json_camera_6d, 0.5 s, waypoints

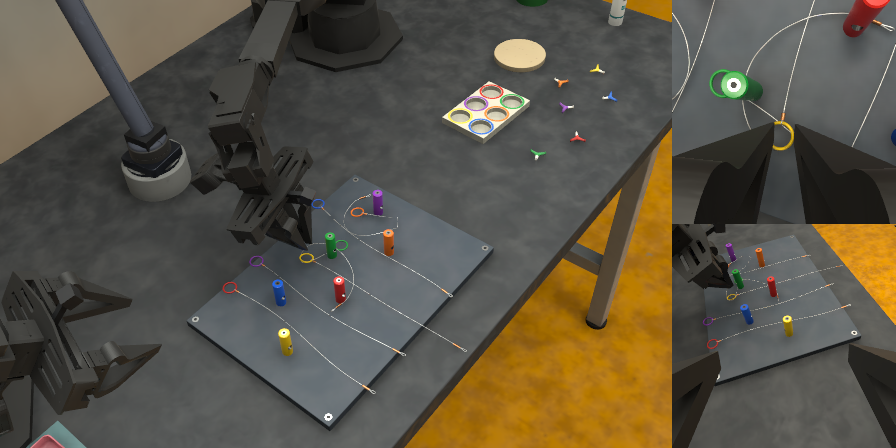R -203 105 785, 69 1 73, 57 61 -55, 66. L -47 22 1053, 37 67 64, -44 73 -52, 10. Camera 819, -7 -69 -72
{"right": {"position": [-0.203, 0.105, 0.785], "rotation": [0.452, -0.792, -0.411, 0.571, 0.610, -0.549], "gripper": 0.066}, "left": {"position": [-0.047, 0.022, 1.053], "rotation": [0.822, 0.087, -0.563, -0.436, 0.733, -0.522], "gripper": 0.010}}

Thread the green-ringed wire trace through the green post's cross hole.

{"right": {"position": [-0.203, 0.105, 0.786], "rotation": [0.451, -0.792, -0.411, 0.570, 0.610, -0.550], "gripper": 0.066}, "left": {"position": [-0.033, 0.045, 1.069], "rotation": [0.812, 0.126, -0.570, -0.443, 0.769, -0.461], "gripper": 0.010}}
